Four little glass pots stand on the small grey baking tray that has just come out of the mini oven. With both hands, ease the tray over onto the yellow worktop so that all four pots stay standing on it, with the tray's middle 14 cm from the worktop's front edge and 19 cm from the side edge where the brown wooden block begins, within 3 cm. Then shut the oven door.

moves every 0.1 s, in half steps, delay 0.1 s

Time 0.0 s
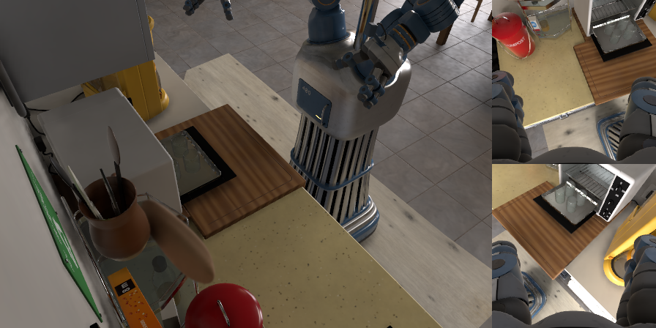C546 R471655574477556420403495524114t500428616i515570617m485570617e544580635 L563633447428565476471502596115t500572616i515429617m485429617e646579521

R500502500 L500502500
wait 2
R500510500e502508499 L500510500e500508500
R500524500e502522499 L500524500e500524500
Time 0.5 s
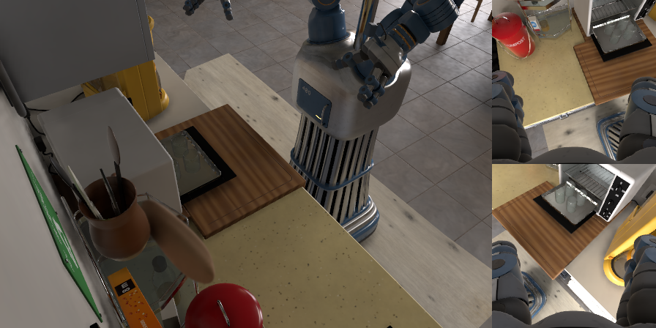C546 R471655574477556420403495524114t500428616i515570617m485570617e544580635 L563633447427565476471502596115t500572616i515429617m485429617e646579521

R502540499e500536500 L501540502e500538500
R501552502e498542501 L500550500e500542500
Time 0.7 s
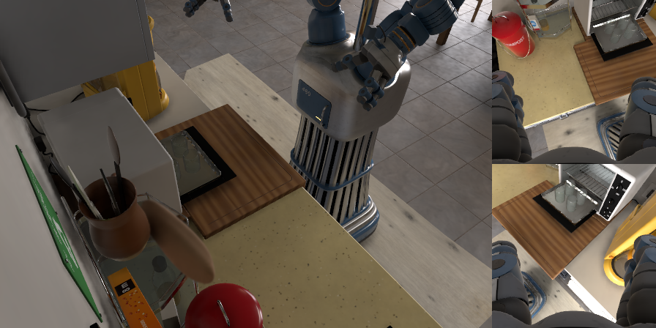C546 R471657574477556420403495524114t500428616i515570617m485570617e544582634 L563636447428565476471502596115t500572616i515429617m485429617e646581521

R501554502e496544501 L502552499e499542498
R500548500e498542501 L500550500e499542498
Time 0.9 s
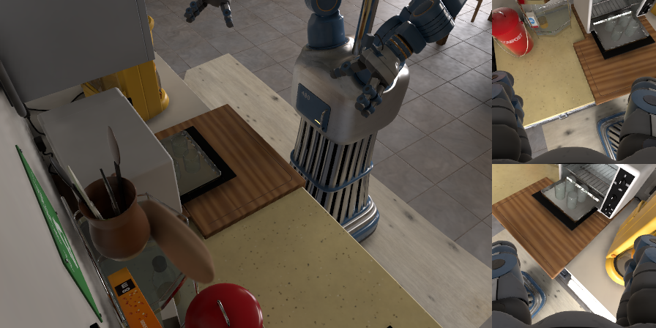C546 R471664574477556420403495524114t500428616i515570617m485570617e543589635 L563642447428565476471502596115t500572616i515429617m485429617e646588520

R500544500e500542500 L500546500e500542500
R502542499e502542499 L501544502e500542500
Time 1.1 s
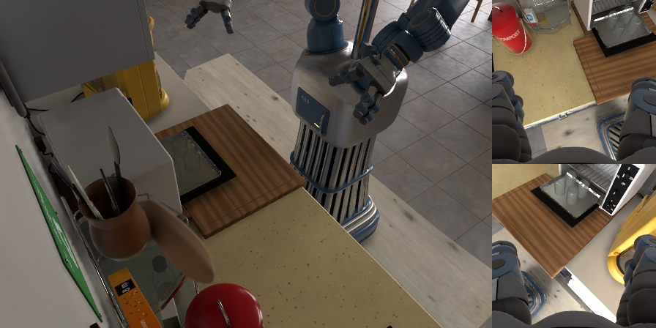C546 R471668574477556420403495524114t500428616i515570617m485570617e543592635 L563646447427565476471502596115t500572616i515429617m485429617e646590520

R500542500e502540499 L503544501e501542502
R500542500e502540499 L502542499e500540500
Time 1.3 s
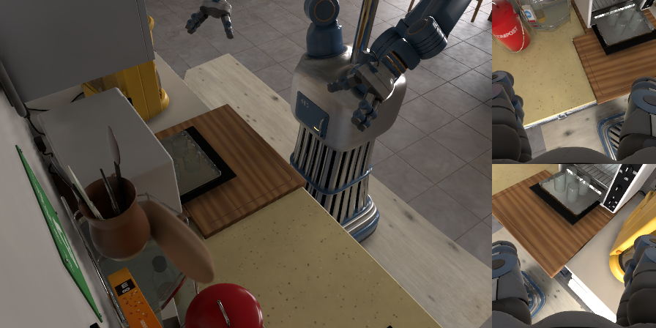C546 R471672574477556420403495524114t500428616i515570617m485570617e543596634 L563651447427565476471502596115t500572616i515429617m485429617e646595520

R500536500e504540501 L500536500e501540502
R500526500e509534501 L500524500e501538504
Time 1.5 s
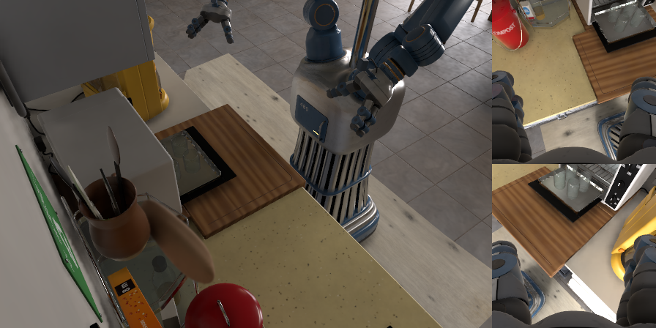C546 R471677574477556420403495524114t500428616i515570617m485570617e543601634 L563655447427565476471502596115t500572616i515429617m485429617e646599520

L500510500
hold
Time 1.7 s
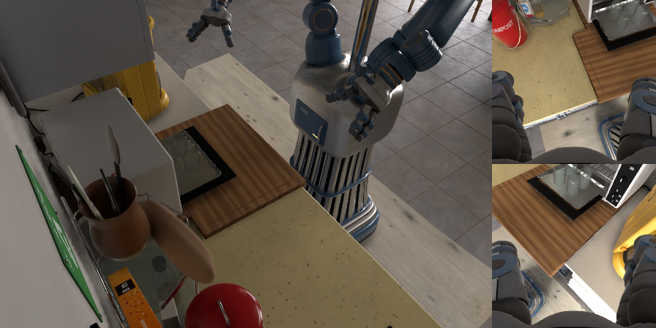C546 R471680574477556420403495524114t500428616i515570617m485570617e544605635 L563658447428565476471502596115t500572616i515429617m485429617e646605521

hold
hold
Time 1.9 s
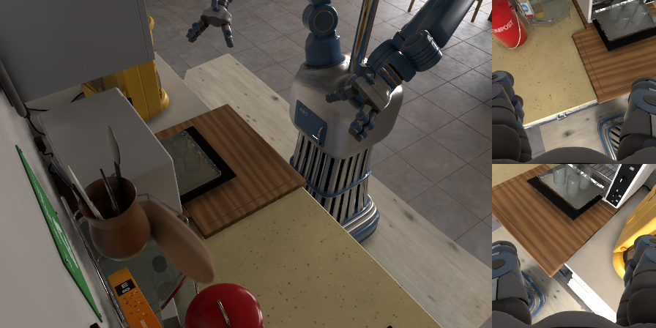C546 R471679574477555420403495524114t500428616i515570617m485570617e544605635 L563658447427565476471502596115t500572616i515429617m485429617e646604521

hold
R499506492501498502500t500502500i500496500m500496500 L482512504502500499500t500497500i500504500m500504500
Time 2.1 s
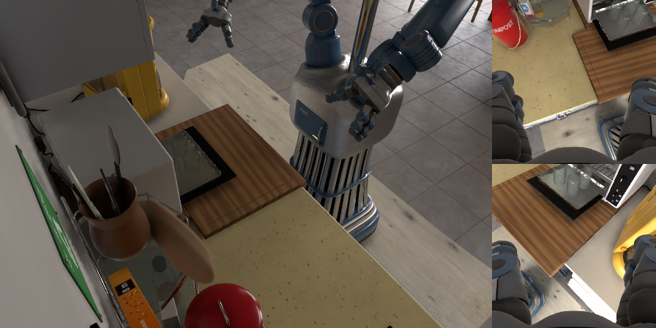C546 R471680573477556420403495524114t500428616i515570617m485570617e544605635 L563658447428565476471502596115t500572616i515429617m485429617e646604521

R498510480502496506500t500509500i500491500m500491500 L461524504502498499500t500491500i500510500m500510500
R491514467503492509500t500512500i500488500m500488500 L440536503504496499500t500488500i500512500m500512500
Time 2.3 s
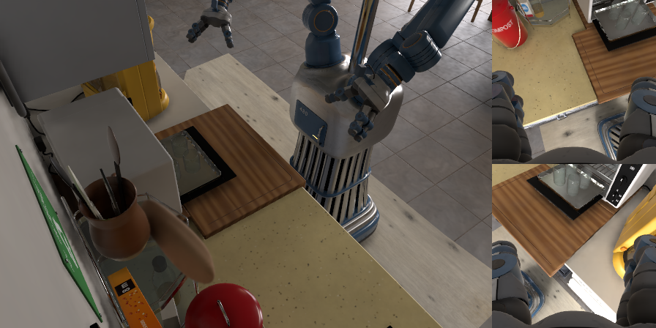C546 R471680573477556420403495524114t500429616i515570618m485570618e544605634 L562659448428565477471502596115t500571616i515430617m485430617e645604520

R488518458504490511500t500511499i500489499m500489499 L428542505506496500500t500489500i500511500m500511500
R489518453504490513500t500510499i500490499m500490499 L418546508506496500500t500489499i500511499m500511499
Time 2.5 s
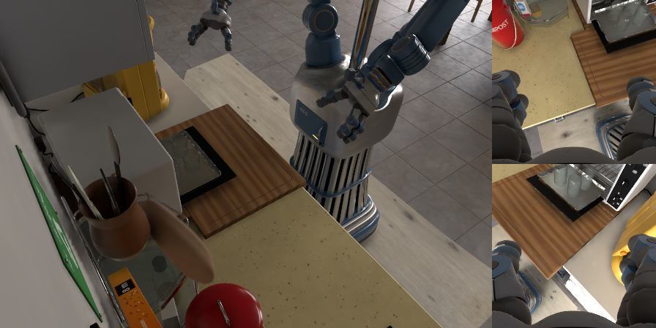C546 R470682568478556420403490520101t500437617i515561618m485561618e540606633 L553663448428566477469500595101t500563616i515439618m485439618e639604515

R488520451504490513500t500511500i500489500m500489500 L416548507506496500500t500489500i500511500m500511500
R486520452504490513500t500512500i500488500m500488500 L416548507508496499500t500489500i500511500m500511500
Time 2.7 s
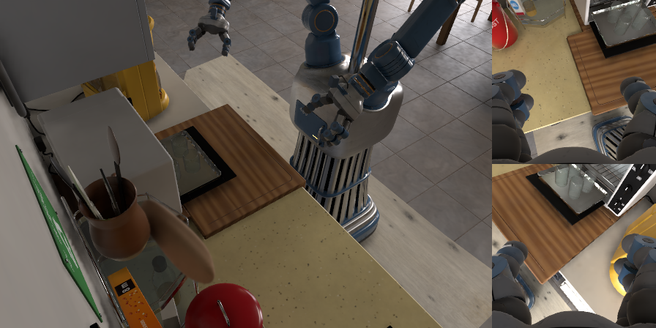C546 R469684563478556420403485516090t500442616i515555617m485555617e536607631 L544669449429566477468498595090t500557616i515445618m485445618e632604510

R484522451505488515500t500512500i500488500m500488500 L415548505508496499500t500489500i500512500m500512500
R481522449505488515500t500511500i500488500m500488500 L413548505506496500500t500489500i500512500m500512500
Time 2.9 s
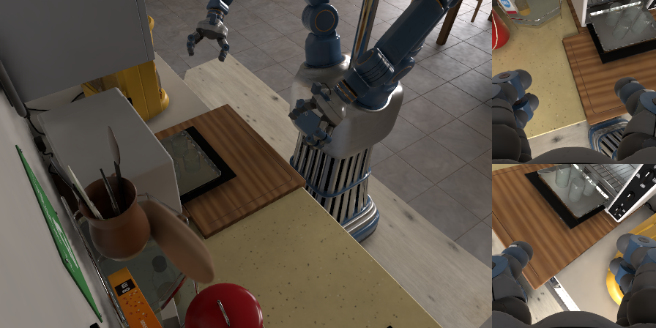C546 R468685559479556420403481513081t500447616i515551618m485551618e534608630 L537672449429567478466495594080t500553616i515449618m485449618e628604508

R479524450505488515500t500512500i500488500m500488500 L415550505506494500500t500489500i500512500m500512500
R477526449506488517500t500503500i500498500m500498500e456524483 L417550504508494499500t500488500i500512500m500512500
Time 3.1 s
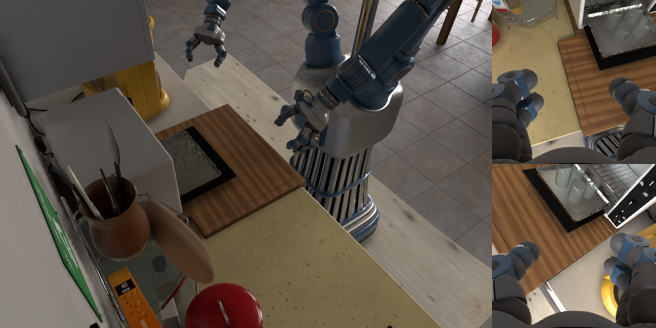C546 R465688552479557420404474506065t500455616i515543618m485543618e528611626 L525679450430568479465492593065t500545616i515457618m485457618e615606502

R475526449506488517500t500511497i500491498m500491498 L415550505508496499500t500488500i500512500m500512500
R471528451506488517500t500504500i500496500m500496500 L417552504508494499500t500487500i500513500m500513500
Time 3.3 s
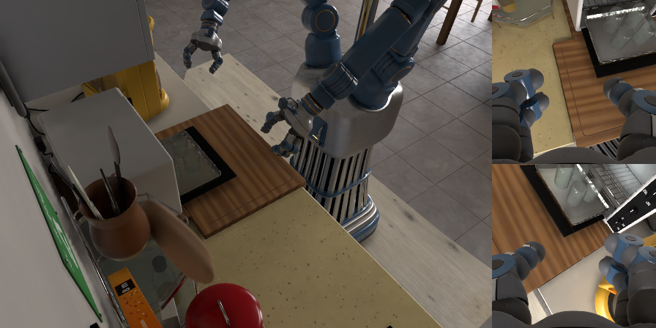C546 R463690548479557421405469502057t500459616i515539618m485539618e525612625 L518683450431569480463490592056t500541616i515462618m485462618e611608500

R470528447506486517500t500507499i500494499m500494499 L417552502508494499500t500487500i500513500m500513500
R467530444506484519500t500514496i500488497m500488497 L418552500510494499500t500487500i500513500m500513500
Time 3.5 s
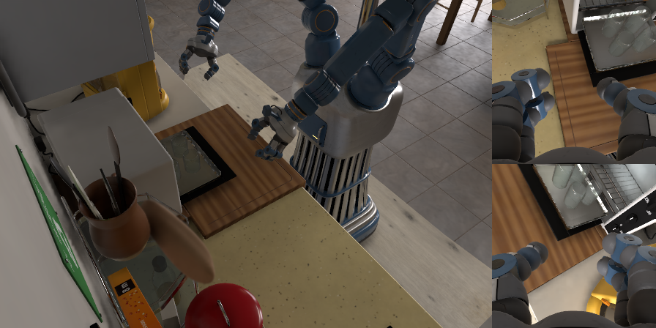C546 R460693542479558421407463497051t500463615i515536617m485536617e520615623 L509688450431570481461487591043t500534616i515468618m485468618e602611498

R462532443507484521500t500499500i500500501m500500501 L418554500510494499500t500487499i500514499m500514499
R457536445507484521500i500502501m500502501 L419554497510494499500t500496498i500504498m500504498
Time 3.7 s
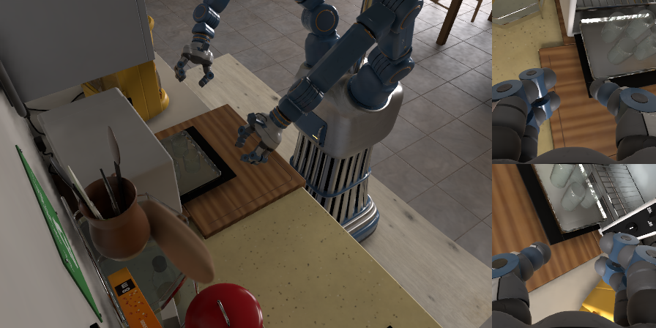C546 R455697534480558421411455489039t500469614i515531616m485531616e512621617 L497695450432571482459483589026t500525617i515477618m485477618e587618495

R452538444507484521500t500493502 L421554497511492501500t500489494i500510495m500510495
R445542442507482523500 L424556493513492500500t500495500i500504500m500504500
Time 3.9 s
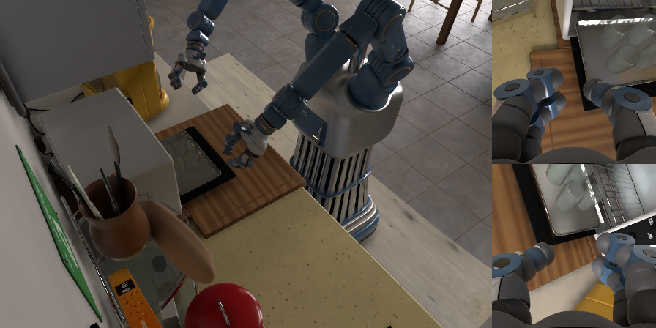C546 R451700530481559421415450484042t500467615i515532617m485532617e510624614 L491700450433572483457481588017t500521616i515481618m485481618e583621495

R441544442506482525500i500502500m500502500 L428556492512492498500t500493497i500506498m500506498
R443542447506482523500 L436550492510494499500t500489494i500510495m500510495
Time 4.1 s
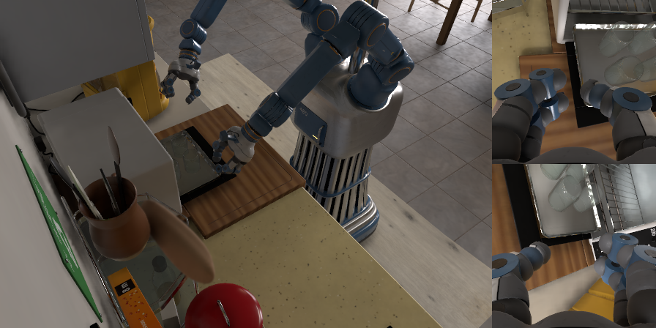C546 R445704523481559422421444477048t500464615i515534617m485534617e505630608 L482706449434573485454476586010t500517613i515484616m485484616e574627494

R446536459507484521500 L449542492508494499500t500501502i500500501m500500501
R458528469506488517500 L466532492506494500500t500500501i500501500m500501500
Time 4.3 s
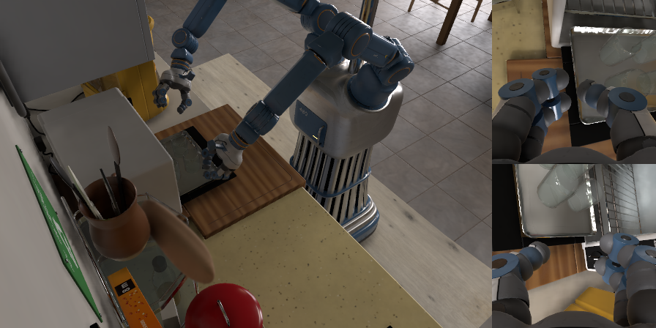C546 R437710516482560422430437468049t500463616i515535617m485535617e499640599 L473713448435575486452473583000t500511611i515489614m485489614e564638495

R470520478504494511500 L479522494506496500500t500496498i500504498m500504498
R486510488502498506500 L491510497t500502501i500498501m500498501
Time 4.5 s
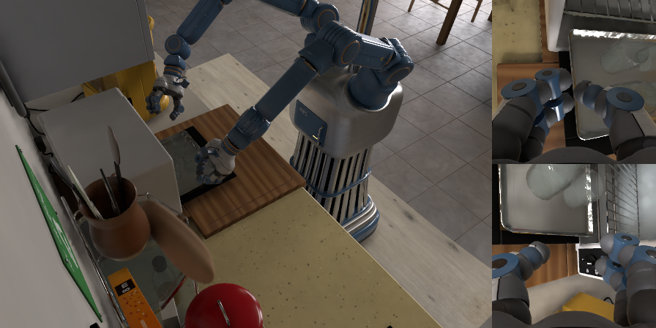C546 R433713513482560422435434464049t500463616i515536617m485536617e497644596 L470716447435575487450471581003t500513614i515488615m485488615e561642495

R497504497 Lt500497498i500502499m500502499
Lt500504503i500496503m500496503
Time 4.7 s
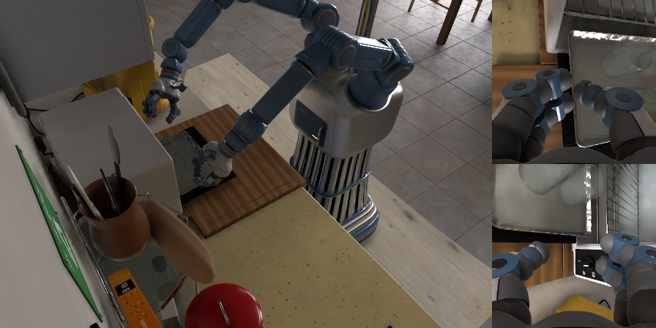C546 R432713512481561423436433463049t500463616i515536617m485536617e497645595 L469716447435575488449470581000t500511612i515489614m485489614e561642495

Lt500499500i500501500m500501500
L500502500t500495497i500504498m500504498
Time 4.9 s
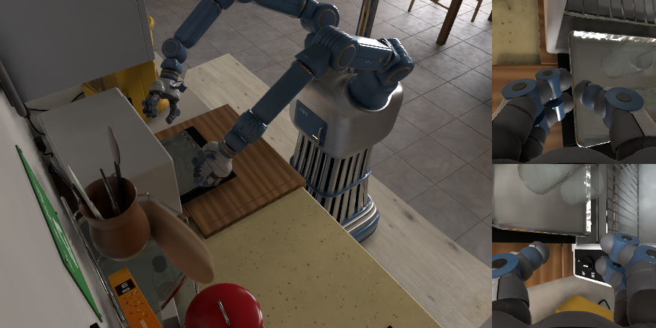C546 R432713512481560423436433463049t500463616i515536617m485536617e497645595 L469716447435575488449470581001t500512613i515488615m485488615e561642494

Lt500504503i500497502m500497502
R501502502 Lt500505503
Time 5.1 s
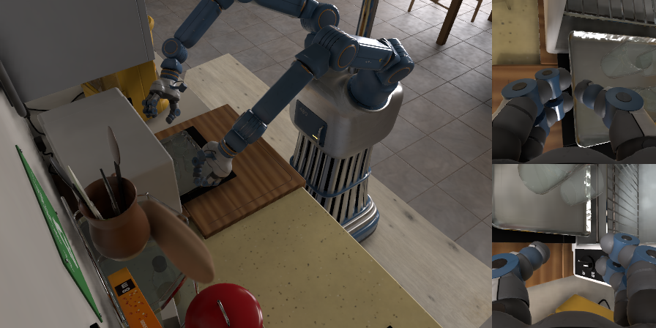C546 R432713512481560423436433463049t500463616i515536617m485536617e497645595 L469716447435575488449470581000t500510612i515490615m485490615e561642494

hold
hold
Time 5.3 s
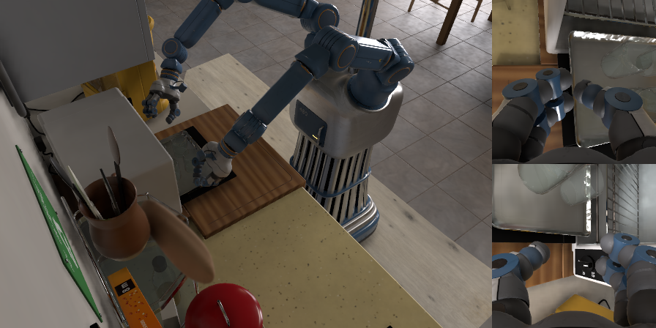C546 R432713512481560423436433463049t500463616i515536617m485536617e497645595 L469716447435575488449470581004t500514615i515487617m485487617e561642494

hold
R494516494 L494514496
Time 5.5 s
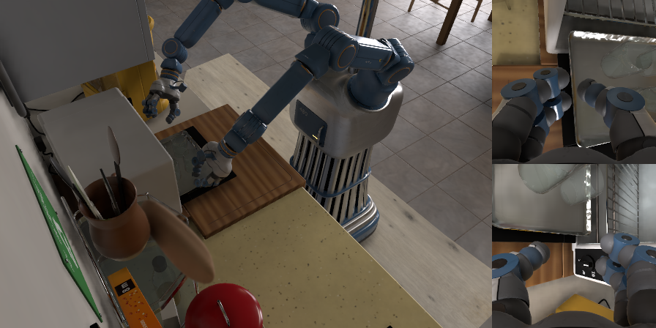C546 R432713512481560423436433463049t500463616i515536617m485536617e497645595 L469716447435575488449470581007t500515616i515486617m485486617e561642494

R488530489 L487528492
R484540484500498500500 L482542491
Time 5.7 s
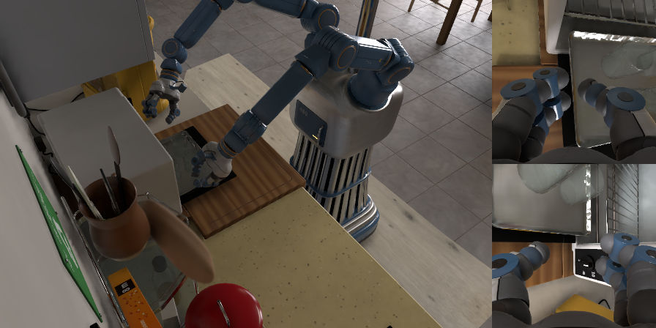C546 R431714511481560423436433463049t500463616i515536617m485536617e497646594 L468717447435575487449470581008t500516616i515485617m485485617e560643494

R486542483 L483542493
R496534487 L487534498
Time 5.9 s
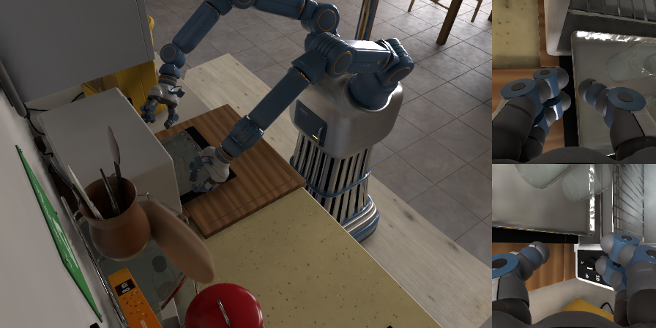C546 R429720509482561423436433463049t500463616i515536617m485536617e495653591 L466723445436575488449470581008t500516616i515485618m485485618e557650493

R502522487 L489522506
R508512485 L489512512
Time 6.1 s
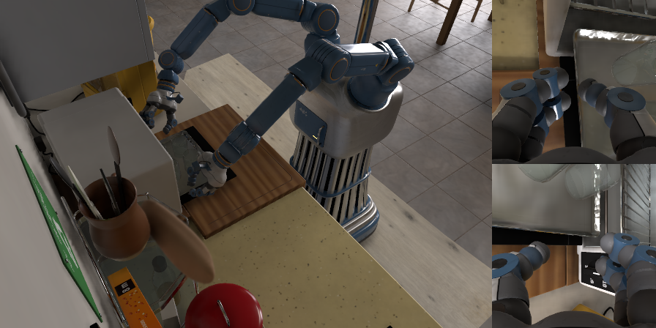C546 R428722508482561423436433463049t500463616i515536617m485536617e494654591 L465725445436575488449470581008t500516616i515485618m485485618e557652493

R513508481 L489508516
R512506486 L492508513
